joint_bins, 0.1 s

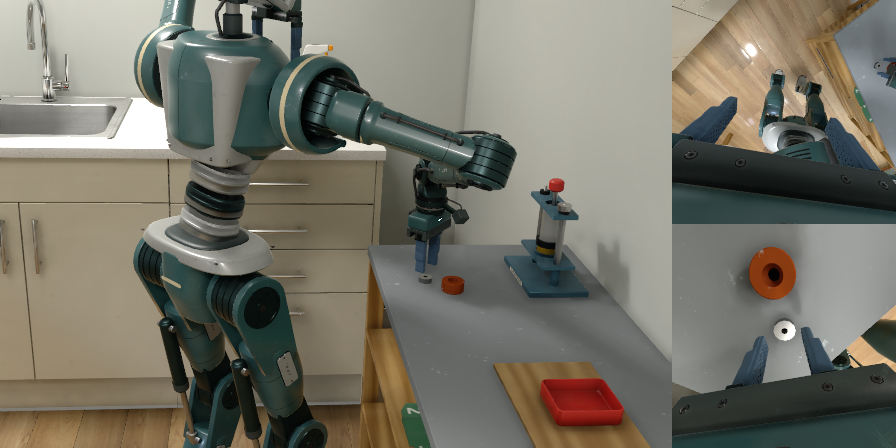R joints 65 63 -96 118 -115 71 -39, 349 -263 863, 0 0 -100, -99 -15 0, 42. L joints 131 41 -82 122 -44 101 -92, 259 126 1270, 0 0 -100, 0 -100 0, 110. Torso joints 470. Base. Camera -1093 -1340 1626, 68 64 -36, 69 -72 4

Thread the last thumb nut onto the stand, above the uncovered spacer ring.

127 127 127 126 126 127 128 98 128 128 128 128 128 128 128 255 128 128 128 128
